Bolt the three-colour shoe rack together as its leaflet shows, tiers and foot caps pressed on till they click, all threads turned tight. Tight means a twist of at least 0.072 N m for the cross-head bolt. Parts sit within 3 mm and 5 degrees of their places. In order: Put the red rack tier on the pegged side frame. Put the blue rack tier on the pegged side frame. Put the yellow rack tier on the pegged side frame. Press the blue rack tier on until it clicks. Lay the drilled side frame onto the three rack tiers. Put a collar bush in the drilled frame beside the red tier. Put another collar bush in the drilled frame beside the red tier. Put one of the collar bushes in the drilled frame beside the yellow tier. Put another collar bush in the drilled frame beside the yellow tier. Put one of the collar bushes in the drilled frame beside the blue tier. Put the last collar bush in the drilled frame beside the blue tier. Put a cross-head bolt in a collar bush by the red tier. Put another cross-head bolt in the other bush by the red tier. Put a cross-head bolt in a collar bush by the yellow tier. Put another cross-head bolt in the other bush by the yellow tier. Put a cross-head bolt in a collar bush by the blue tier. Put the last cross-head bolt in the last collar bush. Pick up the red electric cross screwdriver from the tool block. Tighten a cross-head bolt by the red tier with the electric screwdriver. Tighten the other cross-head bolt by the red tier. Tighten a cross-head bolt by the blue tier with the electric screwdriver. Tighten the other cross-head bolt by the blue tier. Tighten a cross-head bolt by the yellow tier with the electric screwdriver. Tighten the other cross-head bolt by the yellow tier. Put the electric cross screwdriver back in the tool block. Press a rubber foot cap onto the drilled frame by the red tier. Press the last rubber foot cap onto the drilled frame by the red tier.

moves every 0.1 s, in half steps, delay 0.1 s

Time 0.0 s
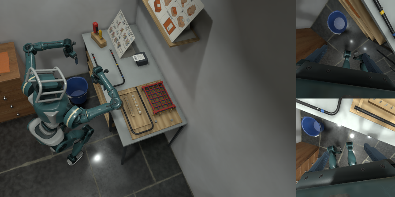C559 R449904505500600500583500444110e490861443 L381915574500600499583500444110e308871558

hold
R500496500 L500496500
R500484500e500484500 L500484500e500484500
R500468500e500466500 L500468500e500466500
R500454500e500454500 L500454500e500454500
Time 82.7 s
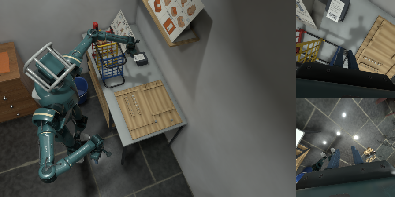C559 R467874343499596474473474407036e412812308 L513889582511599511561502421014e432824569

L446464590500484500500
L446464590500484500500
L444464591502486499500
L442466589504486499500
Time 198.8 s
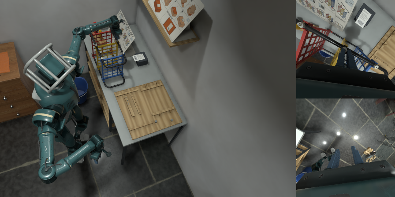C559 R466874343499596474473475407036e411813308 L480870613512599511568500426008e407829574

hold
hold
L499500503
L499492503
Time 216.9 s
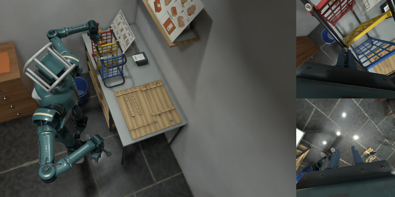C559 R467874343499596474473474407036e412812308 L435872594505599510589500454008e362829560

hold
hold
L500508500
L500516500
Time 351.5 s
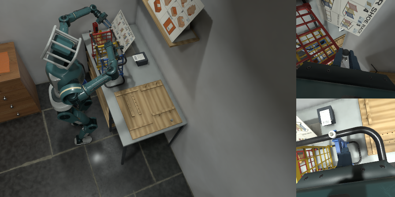C559 R487888569538591518542500409000e478827487 L460883659576549457563428530021e367852626

hold
L503502495
R501500502 L503502490
R499500504 L505502490
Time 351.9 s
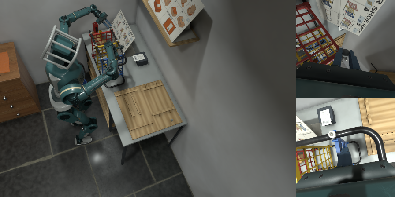C559 R487888569538591518542500409000e478827487 L460883658576548457562428530021e366852626

R497500505 L505502490
R497500505 L504502488
R497500505500500500500 L506502487
R496500508 L508502485498504501500
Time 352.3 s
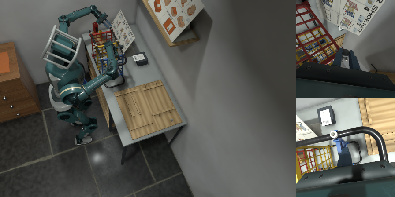C559 R487888570539591517542500409000e478828487 L460883657577549459562428530021e365851626

L507502483
hold
hold
hold
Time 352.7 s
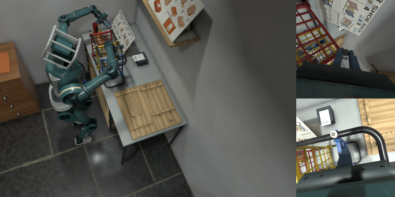C559 R487888570539591516541499409000e477828488 L460882657577549459562428530021e365851626

R500500500 L503504490
R504500492 L501504497498504501515
R504500488
R506496487 L498500501
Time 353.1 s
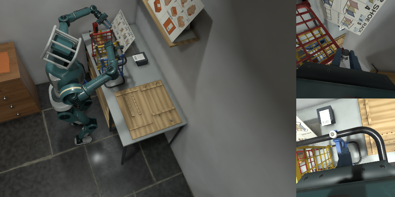C559 R487888569539591517542500409000e478827487 L460883657576549457563428530029e365851626

R504478488 L490492508
R506456487 L479486513
R506442487 L474482515
R506438485 L472482516
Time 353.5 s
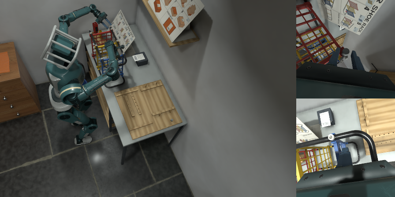C559 R488880566538591518542500409000e479823483 L457881659576549457563428530036e365850626

R508440480498500501500 L475482513
R511448471496502501500 L480482511501500504500
R516464446496504506500 L491480505507502508500
R522480421492508509500 L499478503511502513500
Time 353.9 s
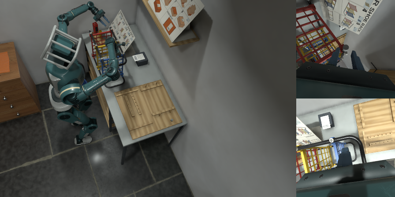C559 R490870561538591516541499409000e480819479 L453877661575551457564429529036e363849626

R525496401489510512500 L506476498515500518500
R525508392483512512500 L510474499518496521500
R524518389479514511500e521496432 L511474494520496521500
R523524387477514512500e516498435 L509474490522496520500
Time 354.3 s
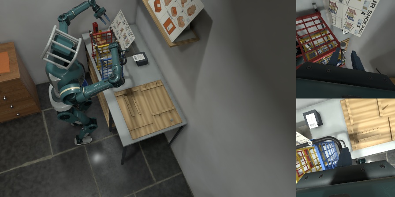C559 R495870540531595505534494406000e486817465 L454872661568565464573435522036e365848626

R523526387476514510500 L508478487521494518500
R521528387478512510500 L509480482520494516500
R520528390482510508500 L507484483520496514500
R513530390485510507500 L505486484519496513500
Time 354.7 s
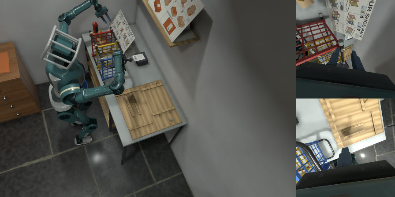C559 R499875517524596488527481405000e489817451 L456868657559577477581443515036e366848627

R510530391489510504500 L503490484518496511500
R505530391491508503500 L503490484518496511500
R501530392492506503500e491510412 L503492484518496509500
R500530392492506503500e486510410 L504492486516496509500
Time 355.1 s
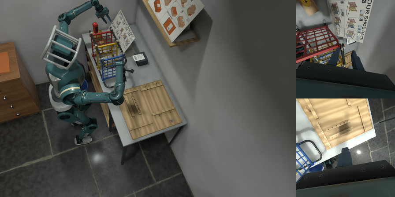C559 R501881494520596479522475406000e490821433 L457865654553584490585448510036e366847627

R501528392494506500500e480514410 L501494489515496508500
R503530391496506499500 L501496489515498508500
R508530392496506499500 L499498492517498507500
R510528393 L502496493516500505500
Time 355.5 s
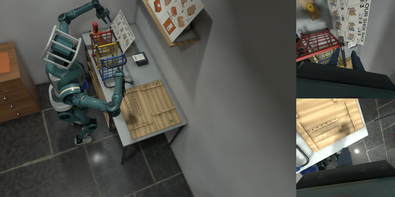C559 R502888468519595475517472406000e484825408 L457864651547588502588453505036e366846627

R511530395494504502500 L501498496516500505500
R510528397494504502500 L501500496516500503500
R506524418 L499500498513500502500
R504518442496502499500 L500500500510502503500
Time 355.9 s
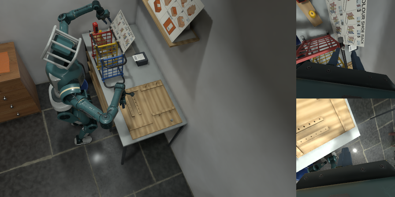C559 R503894449517595472516470406000e477831395 L457864651545588512589454500036e366846627

R500510470
R501502491498500501500
hold
hold
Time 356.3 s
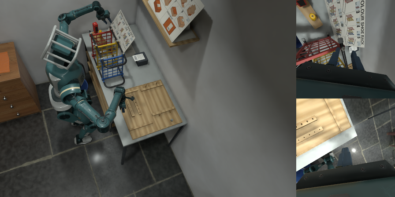C559 R503896444517594471515468406000e473834389 L458864651544589514589455498036e366846627

R500500500 B500499499
B500496495
B501491486
B502485475
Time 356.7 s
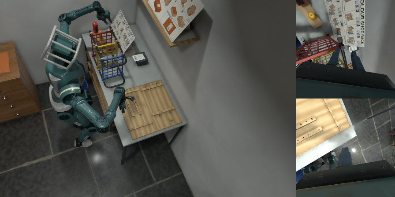C559 R503895442517594471514468406000e472834388 L459864649545589513589455498036e367846626

B503478465
B504472457
B504468451
B504466446
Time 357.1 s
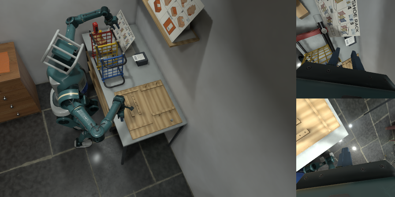C559 R502895421513594469504468405000e466834373 L480864632546589508589455488036e383846620

B504465443
B504464443
B504465445
B504467448
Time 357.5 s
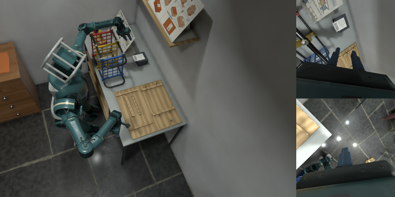C559 R493896385507594467487468406000e447834342 L511864596546589500585456472036e416846601

B503471453
L499500503 B503475460
B503481469
B502487479
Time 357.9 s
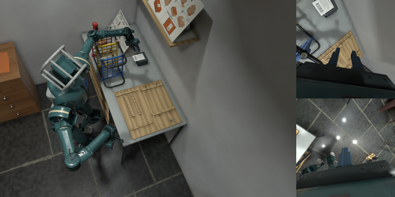C559 R485896365504594467477468408000e436834329 L526864573546589495581456462036e431846589

B501493490
B503496492
B508493483
B516486467
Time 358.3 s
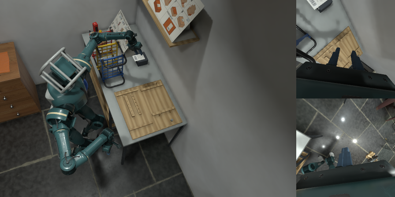C559 R482895359503594466473468409000e431834323 L531864565546588493580455460036e437846583

B523479451
B528474439
B531470431
B533468428
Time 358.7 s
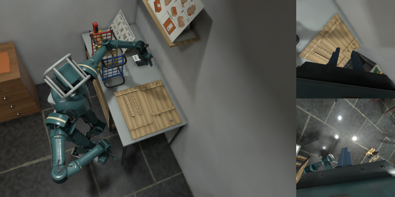C559 R476895337497594466460468414000e421834311 L555864534544589486573455448036e461846569

B533468428
B530470433
B526474441
B521480453
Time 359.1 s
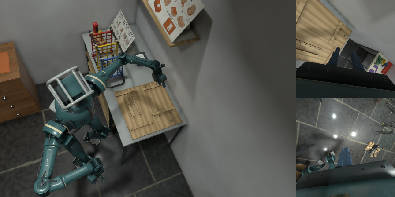C559 R460896306490594468442468425000e398834291 L581864480540589477560456433036e501846531

B515487467
B507494483
hold
hold
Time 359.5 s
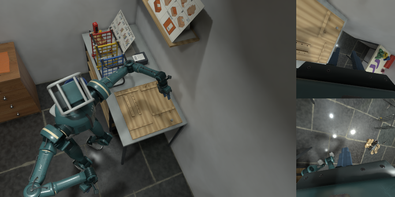C559 R454896298488594469437468429000e392834288 L585864464539589474555456429036e509846520

hold
hold
hold
hold
